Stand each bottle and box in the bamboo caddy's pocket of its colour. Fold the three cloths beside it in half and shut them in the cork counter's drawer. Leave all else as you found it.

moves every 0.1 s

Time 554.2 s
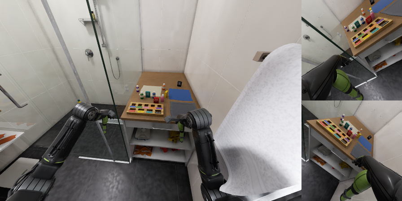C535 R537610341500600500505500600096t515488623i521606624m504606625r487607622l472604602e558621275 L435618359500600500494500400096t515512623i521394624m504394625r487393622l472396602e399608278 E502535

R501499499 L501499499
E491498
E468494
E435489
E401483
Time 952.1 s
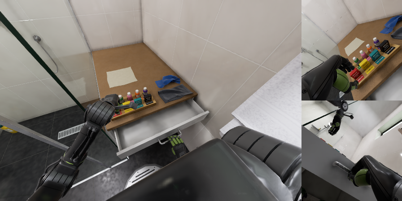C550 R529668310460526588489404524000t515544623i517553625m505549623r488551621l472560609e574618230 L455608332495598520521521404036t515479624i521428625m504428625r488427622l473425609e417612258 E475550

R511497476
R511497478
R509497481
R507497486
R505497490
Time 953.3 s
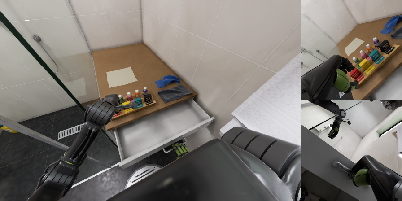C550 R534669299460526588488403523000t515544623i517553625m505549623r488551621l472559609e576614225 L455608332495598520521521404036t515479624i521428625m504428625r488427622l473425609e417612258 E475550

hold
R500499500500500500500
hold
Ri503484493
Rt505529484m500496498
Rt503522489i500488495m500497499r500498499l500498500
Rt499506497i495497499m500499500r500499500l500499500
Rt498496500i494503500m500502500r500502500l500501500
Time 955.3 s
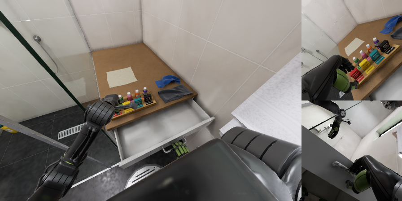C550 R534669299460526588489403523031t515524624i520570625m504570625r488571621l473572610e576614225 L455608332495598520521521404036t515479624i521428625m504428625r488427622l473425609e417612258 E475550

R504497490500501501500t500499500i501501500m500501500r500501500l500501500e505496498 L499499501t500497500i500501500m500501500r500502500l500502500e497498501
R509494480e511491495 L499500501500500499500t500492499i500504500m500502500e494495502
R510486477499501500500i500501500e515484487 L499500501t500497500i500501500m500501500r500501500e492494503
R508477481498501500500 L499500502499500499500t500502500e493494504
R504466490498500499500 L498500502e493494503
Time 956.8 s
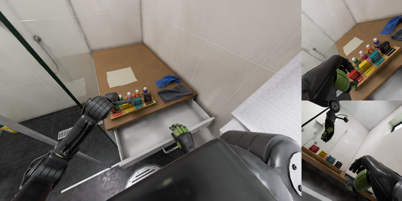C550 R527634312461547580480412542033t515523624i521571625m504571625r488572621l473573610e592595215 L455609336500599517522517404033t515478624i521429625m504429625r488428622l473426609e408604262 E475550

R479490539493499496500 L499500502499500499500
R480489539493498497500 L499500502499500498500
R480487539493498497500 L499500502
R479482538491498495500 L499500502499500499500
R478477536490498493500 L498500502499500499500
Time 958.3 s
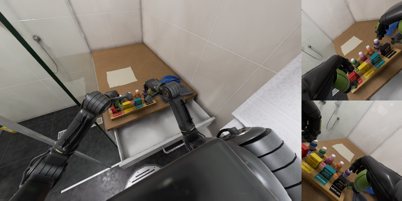C550 R494611366482594528449466579033t515523624i521571625m504571625r488572621l473573610e550624289 L454610339506599514523512403033t515478624i521429625m504429625r488428622l473426609e409604262 E475550

R476495523487498491500 L500499501499500499500
R477495522487498491500e482471547 L499499501
R482496518490498492500e489473538 L499499500500500499500
R489497512493499495500 L500499500
R495498505
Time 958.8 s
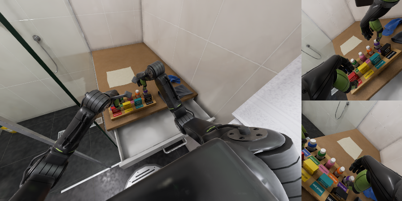C550 R484610376496600507444492582033t515523624i521571625m504571625r488572621l473573610e540611310 L454610340508599513523510403033t515478624i521429625m504429625r488428622l473426609e409604262 E475550

R498498500
hold
hold
R500498499
R500494499e500494501 L499494499e499494500
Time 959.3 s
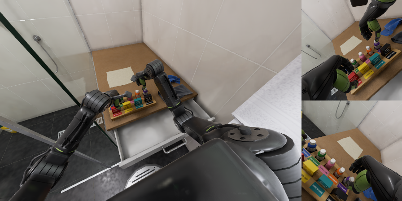C550 R484609376496600506444493582033t515523624i521571625m504571625r488572621l473573610e540611311 L455610340508599513523511403033t515478624i521429625m504429625r488428622l473426609e409604262 E475550

R500486499e500486501 L500486499e499486500
R500481499e500481501 L500481499e499481500
R500482499e499482500 L500482499e500482500
R500487499e499487500 L500488499e500488499
L500495498
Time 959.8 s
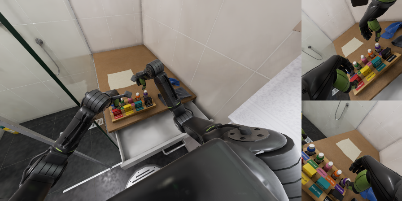C550 R484609376496600506444492582033t515523624i521571625m504571625r488572621l473573610e540611311 L455610340508599513523511403033t515478624i521429625m504429625r488428622l473426609e409603262 E475550

L500499498
hold
hold
hold
Le505504500
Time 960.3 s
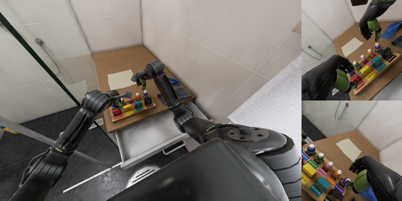C550 R484609376496600506444492582033t515523624i521571625m504571625r488572621l473573610e540611311 L454610340508599513523511403033t515478624i521429625m504429625r488428622l473426609e409603262 E475550

L500499499500501500500e517513498
Le527519495
L501499499e533520495
Le535518495
Le531514496
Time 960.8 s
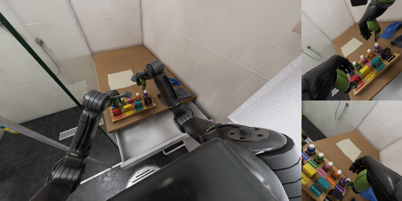C550 R484609376496600506444492582033t515523624i521571625m504571625r488572621l473573610e540611311 L454610340508599512522510403033t515478624i521429625m504429625r488428622l473426609e423613260 E475550

hold
hold
hold
Re495501499
Re486503494
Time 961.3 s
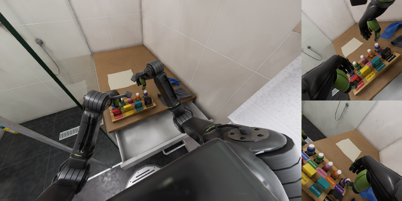C550 R484609376496600506444493582033t515523624i521571625m504571625r488572621l473573610e539611311 L454610340508599512522510403033t515478624i521429625m504429625r488428622l473426609e427614259 E475550

Re479505490
Re477504490 L500499498
hold
Re493500498
R501499499
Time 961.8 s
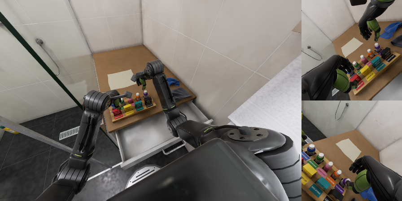C550 R484609376496600506444492582033t515523624i521571625m504571625r488572621l473573610e531613307 L455610340508599512522510403033t515478624i521429625m504429625r488428622l473426609e427614259 E475550

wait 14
R500498498 L500498498
hold
hold
hold
B501499495
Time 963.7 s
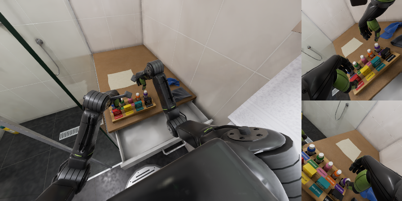C550 R484609376496600506444492582033t515523624i521571625m504571625r488572621l473573610e531613307 L455610340508599512522510403033t515478624i521429625m504429625r488428622l473426609e427614259 E475550

B502496482
B505492464
B507488449
B508486441
B507487441
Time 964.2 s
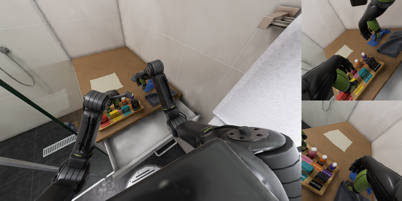C550 R484609376496600506444493582033t515523624i521571625m504571625r488572621l473573610e529613306 L455610340508599512522510403033t515478624i521429625m504429625r488428622l473426609e426614256 E475550

B506488447
B505491461
B503496480
hold
hold
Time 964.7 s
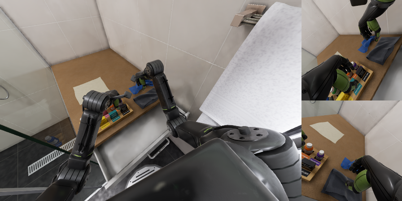C550 R483609376496600506444492582033t515523624i521571625m504571625r488572621l473573610e530613306 L454610339508599512522510403033t515478624i521429625m504429625r488428622l473426609e426614259 E475550

hold
hold
hold
hold
hold
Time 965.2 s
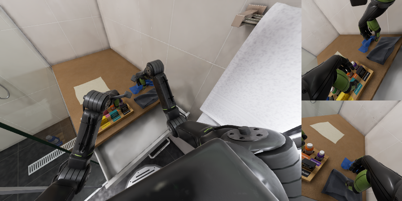C550 R484609376496600506444493582033t515523624i521571625m504571625r488572621l473573610e531613306 L454610340508599512522510403033t515478624i521429625m504429625r488428622l473426609e427614259 E475550

hold
hold
R501499500
R504499507500501499500
R508500519500502499500e497493508
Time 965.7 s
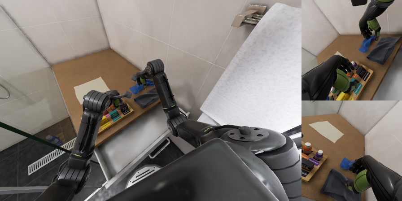C550 R485609379497600506444493583033t515523624i521571625m504571625r488572621l473573610e531612307 L455610340508599513522511403033t515478624i521429625m504429625r488428622l473426609e427614259 E475550

R514501530500503498500e495490511
R519502536500503498500e495487514
R522503540500503498500e495484516
R524505541499503498500e494481517
R523506538499503498500e495480517
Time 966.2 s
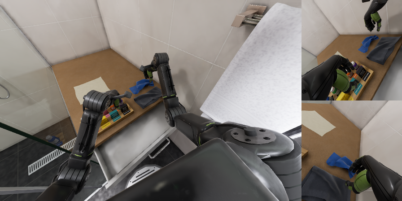C550 R497612400500600504449497586033t515523624i521571625m504571625r488572621l473573610e528605315 L455610340508599512522510403033t515478624i521429625m504429625r488428622l473426609e427614259 E475550

R521507532499502498500e496481516
R517507526498500499500e496482514
R512506518e495485512
R507503511500500500500e498490507
R503501505500500500500e499494504
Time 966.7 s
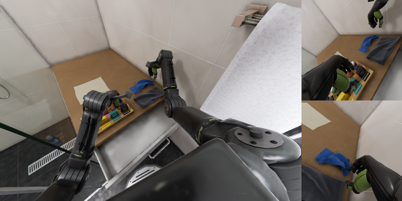C550 R504616411501600501449500586033t515523624i521571625m504571625r488572621l473573610e527596321 L455610340508599512522510403033t515478624i521429625m504429625r488428622l473426609e427614259 E475550

hold
hold
hold
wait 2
L502499501500501500500
L507500505500503500500
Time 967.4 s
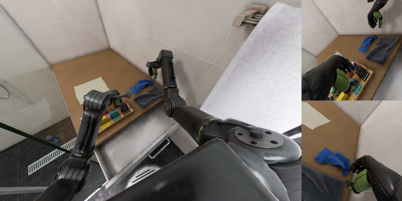C550 R504616411501600501449500586033t515523624i521571625m504571625r488572621l473573610e527596322 L455610340508599512521510403033t515478624i521429625m504429625r488428622l473426609e427614259 E475550

L513502510499505499500e499493509
L519503515499507499500e497489514
L523504520499508499500e498485517
L527506522498509499500e499482520
L529507524497509499500e499479522
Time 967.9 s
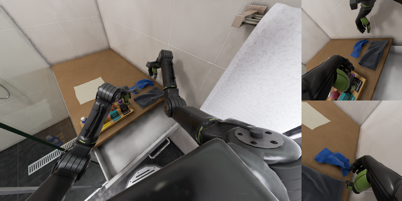C550 R504616411501600501449500586033t515523624i521571625m504571625r488572621l473573610e527596322 L468613350511599507507506400033t515478624i521429625m504429625r488428622l473426609e427608267 E475550

L529509525497509498500e500476524
L525509525497508498500e500474523
L520510525497506498500e500471523
L514509526497503498500e501469523
L507507526498501499500e502468521
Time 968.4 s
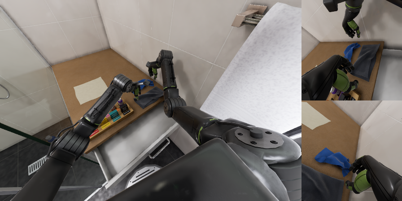C550 R504616411501600501449500586033t515523624i521571625m504571625r488572621l473573610e527596321 L480619365513599499495499400033t515478624i521429625m504429625r488428622l473426609e427592280 E475550

L500504526499499499500e503468519
L493500526500497498500e504469518
L487497526500495499500e505471514
L485493524501494499500e506474511
L484490521503494499500e504477509
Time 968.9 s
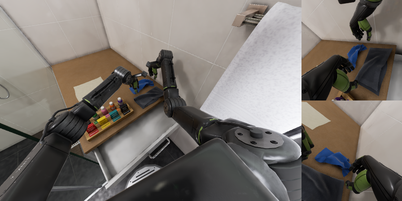C550 R504616411501600501449500586033t515523624i521571625m504571625r488572621l473573610e526596321 L477619378515599498501498400033t515478624i521429625m504429625r488428622l473426609e430576288 E475550

L484490517503495499500e504481507
L487491512503496500500e504486505
L492493507502497500500e504491503
L495496502
L498498499
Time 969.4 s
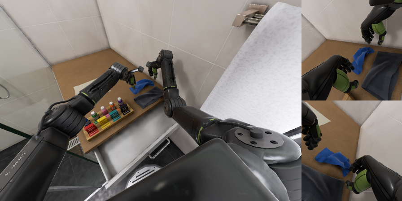C550 R504616411501600501449500586033t515523624i521571625m504571625r488572621l473573610e527596321 L471616385515599503508501400033t515478624i521429625m504429625r488428622l473426609e430570290 E475550

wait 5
L499499497
hold
hold
hold
R500499499 L503498500t500502500i500497500m500497500r500497500l500497500
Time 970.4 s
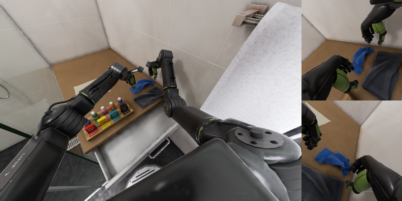C550 R504616411501600501449500586033t515523624i521571625m504571625r488572621l473573610e527596321 L471616385515599503508501400033t515478624i521429625m504429625r488428622l473426609e430570290 E475550

R501499500e506497504 L506497503
R501498500 Li500498500m500498500r500498500l500498500
hold
L499499498
R499498498
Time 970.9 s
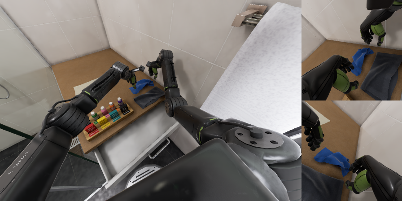C550 R505616411501600501449500586033t515523624i521571625m504571625r488572621l473573610e528596322 L473616386515599503508501400038t515479624i521426625m504426625r488426622l472424609e433569291 E475550

hold
hold
R500500499 L500500498
R500505498e500505502 L500505498e501503501
R500513498e500513502 L499512498e501511501
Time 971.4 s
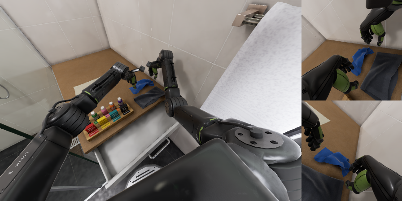C550 R505616411501600501449500586033t515523624i521571625m504571625r488572621l473573610e528596322 L473616386515599503508502400038t515479624i521426625m504426625r488426622l472424609e433568291 E475550

R499520498e500518501 L498519498e502519501
R499523499e501520501 L499524498e504522500
R500524498e501521500 L500525498e504523500
R500521498e500520501 L500521498e503522500
R499519499e499519501 L500519498e502521500
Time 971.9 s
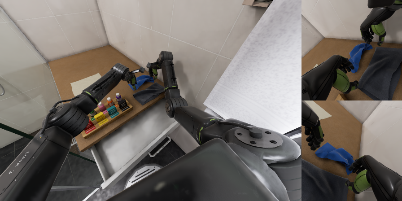C550 R505618411501600501449500586033t515523624i521571625m504571625r488572621l473573610e528596322 L473618386515599503508501400038t515479624i521426625m504426625r488426622l472424609e433569291 E475550

R499520499e500519502 L500519498e502521500
R500519498e500519501 L499519498e502521500
R500517498e500518501 L499518498e502520500
R499517499e500517502 L500517498e502519500
R500516499e500517502 L500516498e501518501
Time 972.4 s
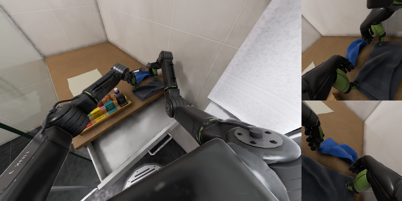C550 R505618412501600501449500586033t515523624i521571625m504571625r488572621l473573610e528596322 L473618386515599503508501400038t515479624i521426625m504426625r488426622l472424609e433569291 E475550

R500511499e499515503 L500511498e501515501
hold
L499499498
hold
hold
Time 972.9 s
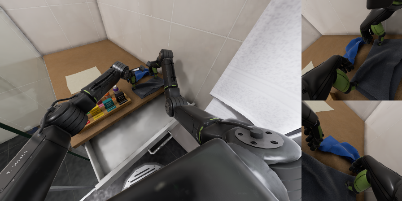C550 R505616412501600501449500586033t515523624i521571625m504571625r488572621l473573610e528595323 L473616386515599503508502400038t515479624i521426625m504426625r488426622l472424609e432568291 E475550

hold
hold
R500499498
R500500498 L500500498
R499501498 L500501498
R499502499e500502501 L499502498e502504500
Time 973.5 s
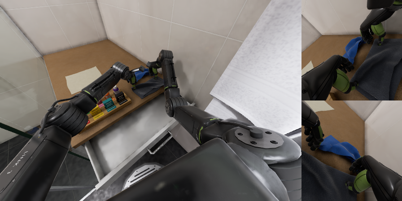C550 R505616412501600501449500586033t515523624i521571625m504571625r488572621l473573610e528596322 L473616386515599503508501400038t515479624i521426625m504426625r488426622l472424609e433568291 E475550

R500502499e500503502 L499502498e502505500
R500502499e500503502 L499503498e502505500
R500502499e500503501 L500502499e502504501
R500503498e500503501 L500503499
R500503498e500503501 L500503498
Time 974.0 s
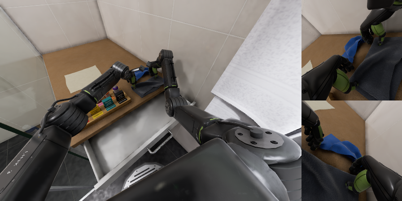C550 R505616412501600501449500586033t515523624i521571625m504571625r488572621l473573610e528595322 L473616387515599503508501400038t515479624i521426625m504426625r488426622l472424609e433568291 E475550

R499503499e500503501 L500503498
R499503498e500503501 L499504498
R500502498e500503501 L499503498
R500503499t501500501e500503501 L499502498
R500498499t501499501e500499501 L500499498t500501501e502500500
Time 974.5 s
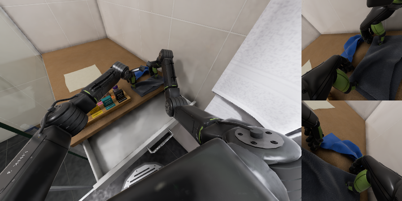C550 R505615412501600501449500586033t514523624i521571625m504571625r488572621l473573610e528595323 L473615387515599503508502400037t515479624i521426625m504426625r488426622l472424609e433568292 E475550

L500498499
R499500499 Lt499502501
Lt499502500
hold
Rt501502500i500498500m500498500r500498500l500499500 Lt500498500i500502500m500502500r500503500l500503500
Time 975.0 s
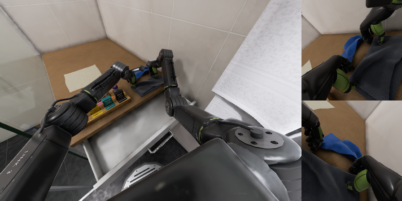C550 R505615412501600501449500586033t515523625i521571625m504571625r488572621l473573610e528595323 L473615387515599503508501400038t515479624i521427625m504426625r488426622l472424609e433568291 E475550

Rt500505500i500495500m500495500r500496500l500496500 Lt500495500i500505500m500505500r500505500l500505500
R500501498t500505500r500496500e505501500 L499501498r500505500l500505500
Rt500506500i500495500m500495500r500496500l500496500e506500501 Lt500494500i500505500m500505500r500505500l500505500
Rt501506500i500495500m500495500r500496500l500495500 Lt500494500i500505500m500505500r500505500l500505500
Rt501507500i500495500m500495500r500496500l500495500 Lt500494499i500505500m500505500r500505500l500505500
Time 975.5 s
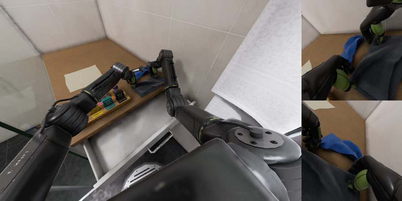C550 R505616412501600501449500586022t514526625i521563625m504563625r488565621l473567610e529596323 L473616387515599502508501400027t515476625i521434625m504434625r488434622l472432609e433568292 E475550

Rt501503499i500495500m500495500r500496500l500495500 Lt500492499i500505500m500505500r500505500l500505500
Ri500495500m500495500r500496500l500494500 Lt500497499i500505500m500505500r500505500l500505500
Ri500495500m500495500r500496500l500494500 Li500505500m500505500r500505500l500505500
Ri500494500m500495500r500496500l500494500 Li500505500m500505500r500505500l500505500
Ri500494500m500495500r500495500l500494500 Li500505500m500505500r500505500l500505500
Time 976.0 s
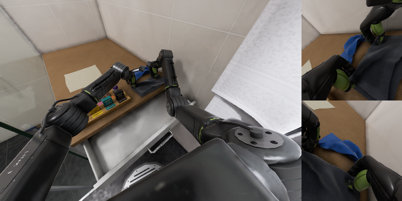C550 R505616412501600501449500586015t514525625i521555626m504556626r488559621l473558610e529595323 L473616387515599502508501400017t515474624i521442626m504442625r488442622l472440609e433568292 E475550

Ri500494500m500494500r500495500l500494500 Li500506500m500505500r500505500l500505500
Ri500493499m500494500r500495500l500494499 Li500506500m500505500r500505500l500505500
Ri500493498m500494499r500495500l500494499 Li500506500m500505500r500506500l501505500
Rt501508499i500496499m500498499r500492500 Li500506499m500505500r500506500l501505500
Rt502521495i499492497m500496497 Li500506499m500506500r500505500l500505500
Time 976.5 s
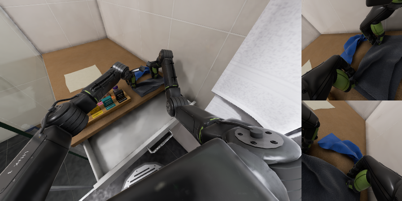C550 R505616412501600501449500586008t514526625i521548625m504550626r487549622l473549609e529595323 L473616387515599502508501400009t515474624i521450625m504449626r487451622l473448609e433568292 E475550

Rt504533489i498486494m501493496 Lt500494499i500503499m500501499
Rt505537485i498483492m501490495 Lt501480495i499509496m500504497l500502500
Rt505536485i498483491 Lt503468489i498514493m501507495
Ri497483491m500490495 Lt504464485i498517491m501509495
Rt504536485m500489495 Lm501509496
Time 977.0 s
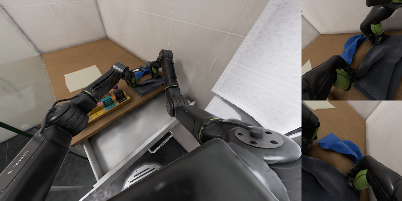C550 R505616412501600501449500586002t515531624i521548625m504549626r487547622l473549609e529596323 L473616387515599502508501400002t516469624i521452625m505452624r487453622l472451609e433568292 E475550

Rt505536484 Lt503467486
Rm503489494
Li498520490
Lt503467485m498509495
R499500500
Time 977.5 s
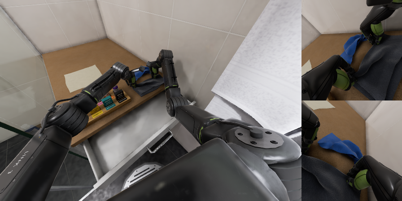C550 R505616412501600501449500586002t515531624i521548625m504549626r487547622l473549609e529596323 L473616387515599503508501400001t516468624i521451625m504452625r487453622l472451609e433568292 E475550

R499497500 L499496499e500494501
R499489500e500490500 L499489499t504466485e500487501
R499481500m501488494e500482500 L500480499e501481501
R500475499e500478501 L500475499m502509495e502478500
R500474498e500478501 L500475498e502478500
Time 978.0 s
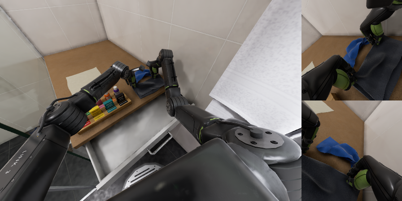C550 R505615412501600501449500586002t515532624i521548625m505549626r487547622l473549609e529596323 L473615387515599503508501400001t516467624i521451625m503453625r487453622l472451609e432568291 E475550

R500479498e500480500 L500480497e502481500
R500487498e500485500 L500487498e503486500
hold
hold
hold
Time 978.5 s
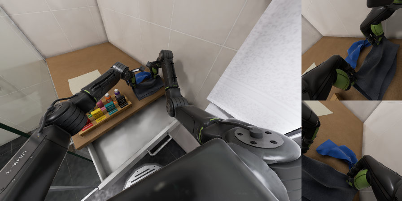C550 R505616411501600501449500586002t515532624i521548625m505549626r487547622l473549609e529596322 L473616386515599502508501400001t516467624i521451625m503453625r487453622l472451609e432567291 E475550

hold
hold
hold
R500495499e500494501 L499495498e503497500
R500488499e500487501 L499488498e503490500
R500479499e500480501 L500480498e502481501
